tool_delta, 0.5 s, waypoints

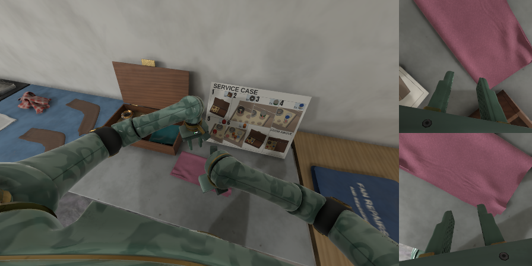R 53 524 169, -3 99 14, 94 -2 35, 35. L -18 522 341, 4 99 -11, -94 0 -35, 35. Base. Head 14 52. Camera 610, 0 78 62, 100 0 0

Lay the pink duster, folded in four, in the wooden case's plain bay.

R531463520490504562500 L533464520494492564500 B500500500 E500500
